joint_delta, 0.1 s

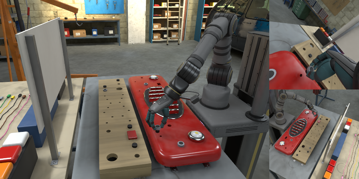R joints -48 13 -7 109 -37 32 62, 446 273 966, 0 0 -100, 99 12 0, 16, tips 13 24 104, 18 52 105, 3 52 105. Torso joints 520. Base. Camera 623 846 1374, -15 -90 -41, -99 16 0

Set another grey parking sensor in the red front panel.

R459395484629428536629485t501515496i499492497m501495498 B500500500
